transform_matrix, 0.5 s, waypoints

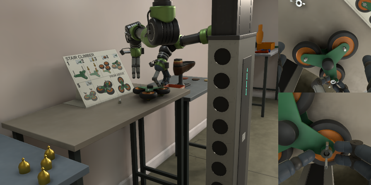R 305 -135 60, 1 2 -100, -7 -100 -2, 28, tips 0 -23 130, 12 22 131, -12 22 131. L 393 -34 142, 0 0 -100, 54 -84 0, 126, tips 0 75 145, 12 -74 146, -12 -74 147. Base. Camera -470 1143 398, 57 -79 -24, -81 -58 -4
right matrix: 0.997 -0.072 0.014 0.305 -0.073 -0.997 0.023 -0.135 0.013 -0.024 -1.000 0.060; gripper: 0.028; thumb: 0.000 -0.023 0.130; index: 0.012 0.022 0.131; middle: -0.012 0.022 0.131
left matrix: 0.842 0.539 0.005 0.393 0.539 -0.842 0.001 -0.034 0.005 0.001 -1.000 0.142; gripper: 0.126; thumb: 0.000 0.075 0.145; index: 0.012 -0.074 0.146; middle: -0.012 -0.074 0.147
base: 0.000 0.000 0.000

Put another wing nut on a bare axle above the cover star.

right matrix: 0.997 -0.073 0.014 0.305 -0.073 -0.997 0.023 -0.135 0.012 -0.024 -1.000 0.084; gripper: 0.034; thumb: 0.000 -0.027 0.130; index: 0.012 0.025 0.131; middle: -0.012 0.025 0.131
left gripper: 0.110; thumb: 0.000 0.063 0.146; index: 0.012 -0.062 0.147; middle: -0.012 -0.062 0.147
